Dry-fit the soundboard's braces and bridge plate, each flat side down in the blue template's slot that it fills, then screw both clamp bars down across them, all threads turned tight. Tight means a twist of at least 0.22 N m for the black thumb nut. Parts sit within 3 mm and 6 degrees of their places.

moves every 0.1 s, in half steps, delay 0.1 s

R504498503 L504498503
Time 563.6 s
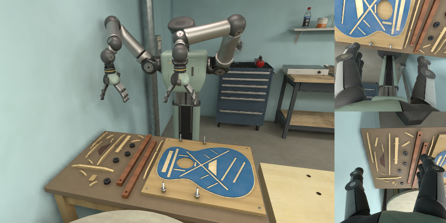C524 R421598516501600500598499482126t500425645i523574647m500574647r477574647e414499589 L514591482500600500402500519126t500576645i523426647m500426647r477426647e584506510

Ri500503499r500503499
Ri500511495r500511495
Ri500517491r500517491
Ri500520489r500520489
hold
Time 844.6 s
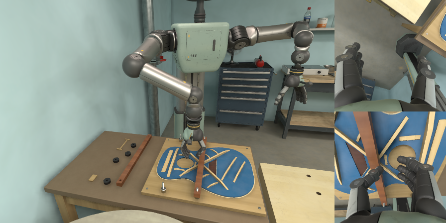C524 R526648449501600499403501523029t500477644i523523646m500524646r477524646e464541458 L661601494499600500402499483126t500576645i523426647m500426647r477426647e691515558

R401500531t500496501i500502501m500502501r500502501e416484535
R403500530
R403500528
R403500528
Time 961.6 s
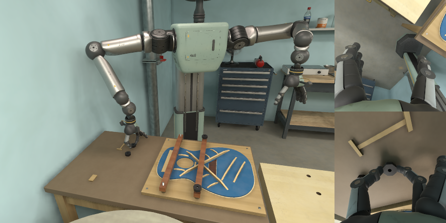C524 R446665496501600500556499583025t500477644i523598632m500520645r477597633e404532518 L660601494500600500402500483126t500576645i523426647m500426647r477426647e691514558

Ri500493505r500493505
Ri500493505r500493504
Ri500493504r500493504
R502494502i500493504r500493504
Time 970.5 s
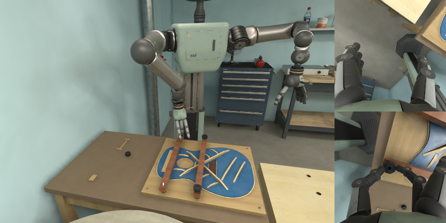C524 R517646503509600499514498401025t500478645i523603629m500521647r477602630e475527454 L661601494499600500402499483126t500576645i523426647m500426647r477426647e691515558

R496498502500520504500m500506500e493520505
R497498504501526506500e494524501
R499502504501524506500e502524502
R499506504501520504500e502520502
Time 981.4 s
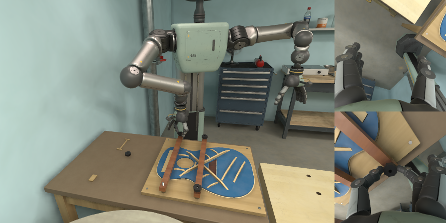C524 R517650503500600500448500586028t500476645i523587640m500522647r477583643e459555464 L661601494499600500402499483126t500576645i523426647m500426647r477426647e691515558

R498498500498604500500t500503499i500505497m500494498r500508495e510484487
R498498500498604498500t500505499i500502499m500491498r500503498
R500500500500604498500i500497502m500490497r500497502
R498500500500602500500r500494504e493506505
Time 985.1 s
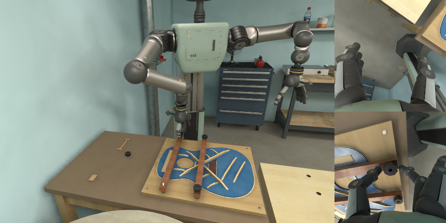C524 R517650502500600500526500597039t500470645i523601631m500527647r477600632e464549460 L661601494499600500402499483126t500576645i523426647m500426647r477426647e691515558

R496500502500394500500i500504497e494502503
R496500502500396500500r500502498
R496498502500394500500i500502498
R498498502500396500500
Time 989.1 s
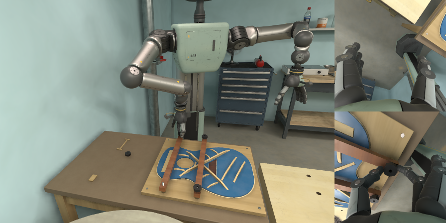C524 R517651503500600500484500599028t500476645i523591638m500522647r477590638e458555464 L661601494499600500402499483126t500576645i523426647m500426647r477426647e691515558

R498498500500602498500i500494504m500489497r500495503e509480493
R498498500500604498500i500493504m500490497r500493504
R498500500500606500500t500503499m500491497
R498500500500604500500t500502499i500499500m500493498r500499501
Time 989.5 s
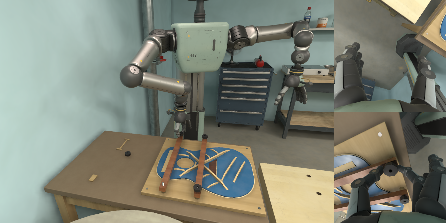C524 R517650503500600500558499581027t500477645i523586641m500522647r477586641e458554464 L661601494499600500402499483126t500576645i523426647m500426647r477426647e691515558

R498498500498604500500i500504498m500495498r500503498e498502500
R498498500498604500500t500502500i500507496m500495499r500506496e509488491
R498500500500604500500i500507496r500507496e505488493
R498500500500604498500t500504499i500503498m500491497r500504498
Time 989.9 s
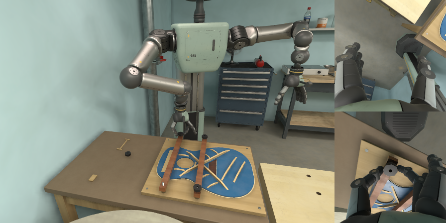C524 R517650503500600501599500517028t500476645i523587640m500522647r477587640e458555464 L661601494499600500402499483126t500576645i523426647m500426647r477426647e691515558

R496500502498604498500i500499501r500499501
R496500502498606500500t500504499m500494498e493512507
R496500502500606500500t500503499i500499501m500495499r500498501
R496500502500598500500i500501499r500501499
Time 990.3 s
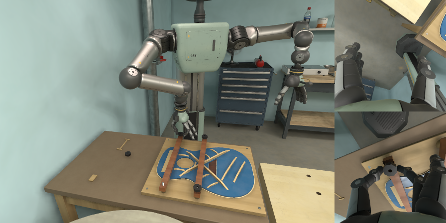C524 R517651503501600500582500443028t500476645i523589639m500522647r477589639e457557465 L661601494499600500402499483126t500576645i523426647m500426647r477426647e691515558

R498500502500560500500e496504502
R498500502500522500500m500494498r500502499
hold
hold
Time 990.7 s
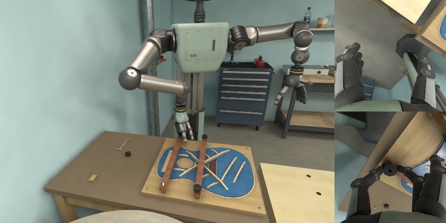C524 R517651503501600501547500412028t500476645i523590639m500522647r477590639e456558466 L661601494499600500402499483126t500576645i523426647m500426647r477426647e691515558

R498498502500496500500m500495499
R498498502500494500500t500501500m500498500
R498498502500486500500t500499500m500501500
R498498502500472498500
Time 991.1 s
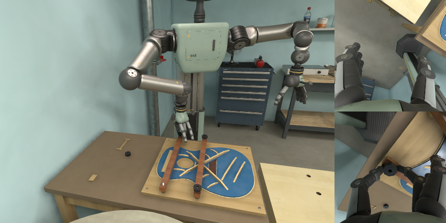C524 R517651503500600501549500413028t500476645i523590638m500522647r477591638e456558466 L661601494499600500402499483126t500576645i523426647m500426647r477426647e691515558

R498498502500440498500t500499500m500501500
R498498500500412500500t500498500m500501500e511486491
R500500500500396500500t500497500m500503500
R500500500500396500500t500496500m500504500
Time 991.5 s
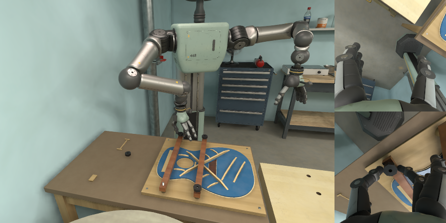C524 R517650503501600501580500440032t500474645i523590638m500524647r477591638e457556465 L661601494499600500402499483126t500576645i523426647m500426647r477426647e691515558

R498498500500394500500t500497500
R498498500500394500500t500498500i500505496r500505496e513482488
R498500502500392500500i500509494r500508494
R498500502500392500500i500509494r500510493
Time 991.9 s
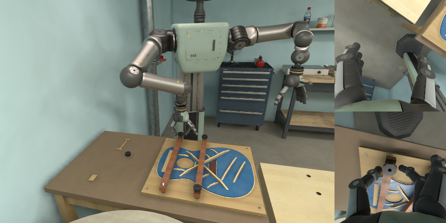C524 R517650502500600500597499525039t500471645i523592637m500528647r477592637e460553463 L661601494499600500402499483126t500576645i523426647m500426647r477426647e691515558

R498498502500396500500i500507494r500508494
R498498500500394500500i500504497r500505496
R496500501500394502500e515484488
R496500501500396502500i500504496r500501499
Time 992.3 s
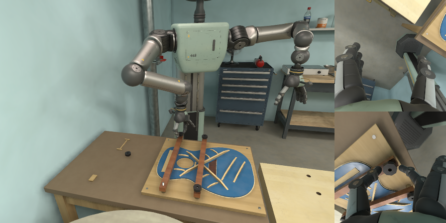C524 R517650502500600500551500586039t500471645i523599632m500528647r477602630e462551461 L661601494499600500402499483126t500576645i523426647m500426647r477426647e691515558

R498498502500394500500
R498498502500392500500
R498500502500392500500i500502498e511484491
R498500502500394500500
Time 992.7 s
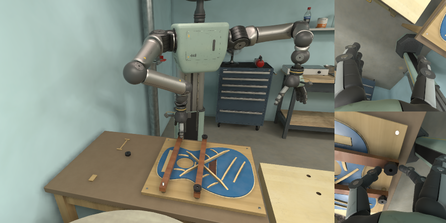C524 R517650502500600500485500599039t500471645i523600632m500528647r477602629e464549460 L661601494499600500402499483126t500576645i523426647m500426647r477426647e691515558

R498500502500396500500e498498500
R498500502500396500500e489508505
R496500502500396500500
R496498502500394500500
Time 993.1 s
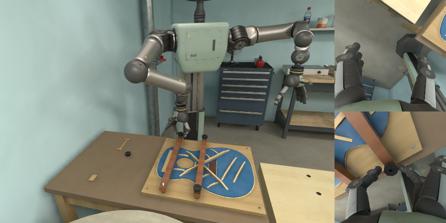C524 R517651503501600499414501551039t500471645i523599633m500528647r477602629e464548460 L661601494499600500402499483126t500576645i523426647m500426647r477426647e691515558

R498498502500392500500i500503498e498496500
R498500502500392502500e490508503
R498500502500396502500i500504496
R498500502500396500500
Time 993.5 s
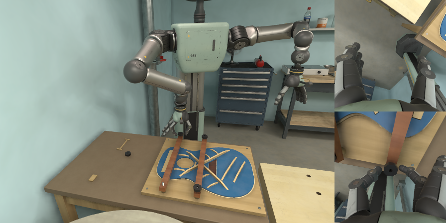C524 R517650503501600500401501484039t500471645i523600631m500528647r477603629e464548460 L661601494499600500402499483126t500576645i523426647m500426647r477426647e691515558

R498498500502394500500i500502498e496494500
R496498502502396500500e489502505
R496500502500396500500
R498500502500402500500
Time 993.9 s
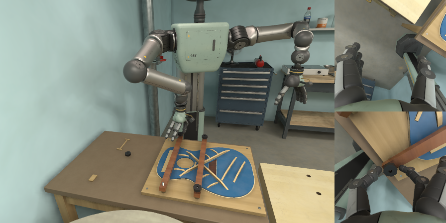C524 R517650503501600500441501419039t500471645i523603629m500528647r477603629e463548460 L661601494499600500402499483126t500576645i523426647m500426647r477426647e691515558

R498498500500438500500
R498498502500476500500
R498500502
hold
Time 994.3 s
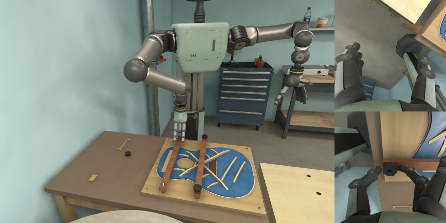C524 R517650503501600500485500401039t500471645i523603629m500528647r477603629e464547459 L661601494499600500402499483126t500576645i523426647m500426647r477426647e691515558

Rt500502500m500497500
R498500502500502500500t500506500m500494500
R498500502500504500500
R498500500500506498500t500503499m500496499
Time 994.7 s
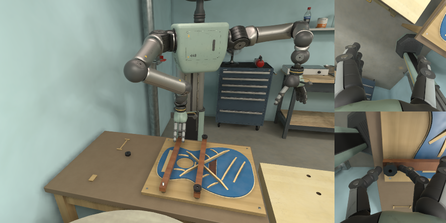C524 R517651503501600500485500401036t500472645i523603629m500526647r477603629e465547459 L661601494499600500402499483126t500576645i523426647m500426647r477426647e691515558

R496500501500508498500t500509498i500496503m500486496r500497503
R496498502500514500500t500502500i500500501m500499500r500500499
R498498502500526500500t500501500m500499500
R498500502500558500500t500504499i500499501m500493498r500499500
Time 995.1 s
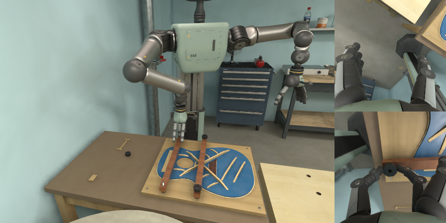C524 R517651503501600500476501403028t500476645i523601630m500522647r477601631e463548460 L661601494499600500402499483126t500576645i523426647m500426647r477426647e691515558

R496500502500588500500t500508498i500494505m500487496r500497502
R496500502500600500500t500506498m500490497r500495504
R498500502500604500500i500494505r500496503
R498498502498606500500t500504499i500494505m500493498e495512505
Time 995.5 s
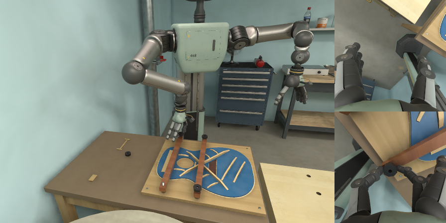C524 R517651503501600500429501430027t500476645i523598633m500521647r477594636e461550461 L661601494499600500402499483126t500576645i523426647m500426647r477426647e691515558

R498500502498606500500t500503499i500493505m500495498r500501499
R498500502500606498500i500495503m500496499r500504497
R498498502500606498500t500502499i500499501r500506496e493506507
R498498502500606500500t500504499i500500499m500492498
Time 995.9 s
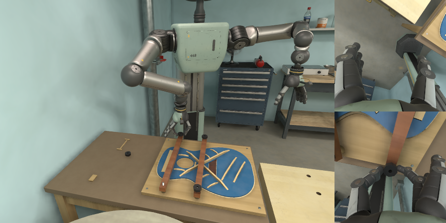C524 R517651503501600500400501500028t500476645i523591638m500522647r477590639e459553463 L661601494499600500402499483126t500576645i523426647m500426647r477426647e691515558

R498500500500606500500t500506498i500497502m500490497r500503498
R498500500498606500500m500489497r500499501
R498498502498606500500i500493504m500490497r500497502
R498498502500606500500r500496503e500502500
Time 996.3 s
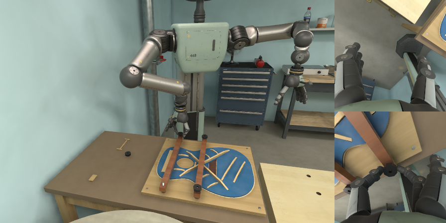C524 R517651503500600500437500578027t500476645i523588640m500521646r477594636e458556465 L661601494499600500402499483126t500576645i523426647m500426647r477426647e691515558

R500498500500606500500m500491498e509488491
R500498500498606500500t500505499i500497502r500497502e507490491
R500498500498606498500i500498501r500499500
R498498500500606498500t500504499m500491497
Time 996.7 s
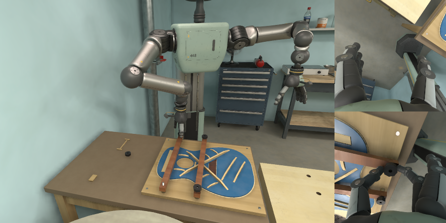C524 R517651503500600500501500600027t500477645i523583642m500522647r477591639e459555464 L661601494499600500402499483126t500576645i523426647m500426647r477426647e691515558

R498498500500604500500t500503499i500501499m500493498r500500499e496500501
R500498500500606500500i500504498m500494498r500498501e511486489
R500498500498606500500t500502500i500507496m500495499r500499500
R500498500498606500500i500508496m500496499r500502499e496502500
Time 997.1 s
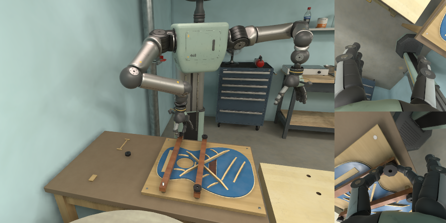C524 R517651503500600501571499570028t500476645i523583642m500522647r477589639e459555464 L661601494499600500402499483126t500576645i523426647m500426647r477426647e691515558

R498500500500606498500i500507496r500504498
R498500500500608498500i500506496r500505497
R496500502500606500500t500502499i500504497m500497499r500504497e505492495
R496500502500606500500i500504497r500504497e509486491
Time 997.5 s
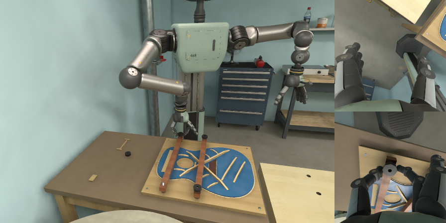C524 R517651502501600501600499498029t500475645i523592638m500522647r477592637e456557466 L661601494499600500402499483126t500576645i523426647m500426647r477426647e691515558

R498500502500604500500i500504497m500497499r500504497
R498500502500606500500m500496499
R496500502500600500500t500505499i500500499m500493498r500499500e493508507
R496500502500562500500t500507498i500495503m500490497r500495503
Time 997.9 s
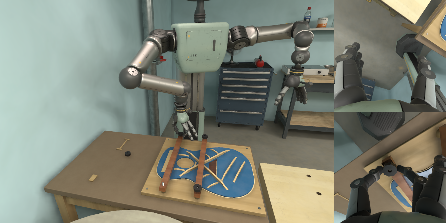C524 R517651502501600501569500428029t500475645i523596635m500522647r477596634e457556465 L661601494499600500402499483126t500576645i523426647m500426647r477426647e691515558

R498498502500522500500t500508498i500493505m500489497r500493505
Rt500507498i500494504m500490497r500493504
Rt500506498i500494504m500491497r500493504
Rt500505499i500493504m500492498r500493504
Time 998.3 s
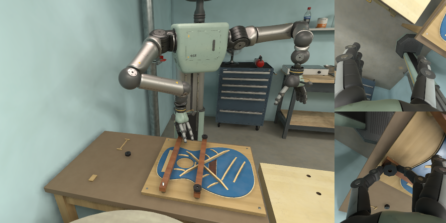C524 R517651502501600501546501411027t500476645i523591638m500521646r477591638e456557465 L661601494499600500402499483126t500576645i523426647m500426647r477426647e691515558

Rm500493498r500497502
Rt500504499i500498501r500499501
Ri500501499m500494498r500502499
R496498502i500503498r500503499
Rt500503499i500504498m500495499r500504498
R498498502i500505498r500504498
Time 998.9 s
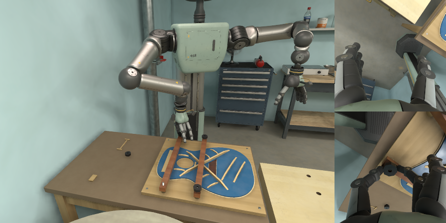C524 R517651502501600501547500412028t500476645i523586641m500522647r477587641e456557466 L661601494499600500402499483126t500576645i523426647m500426647r477426647e691515558

Rt500504499m500494498
R498498502498498500500t500502499i500499500m500497499r500500499
Rt500499500i500498501m500499500r500498501
R498498502500490500500m500501500
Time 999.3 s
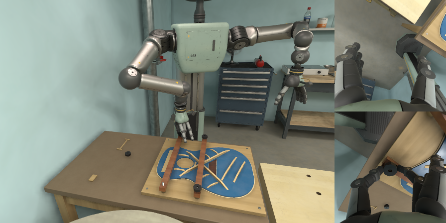C524 R517651503501600500547500412028t500476645i523590639m500522647r477590639e457557465 L661601494499600500402499483126t500576645i523426647m500426647r477426647e691515558

R498498502500480500500t500499500i500499500
R498498502500458500500t500499500m500501500
R498498500500424500500t500498500m500501500
R498498500500402500500t500496500m500504500e507486491
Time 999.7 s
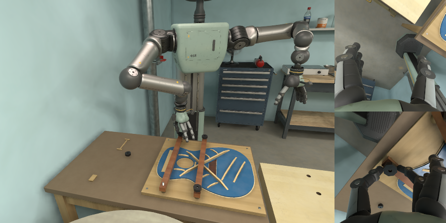C524 R517650503501600500568500426031t500474645i523587640m500523647r477588640e457556465 L661601494499600500402499483126t500576645i523426647m500426647r477426647e691515558

R498498500500396500500t500496500
R500500500500396500500
R498500502500396502500t500499500i500507496r500507496e511488489
R498498502500396502500i500511493r500510493
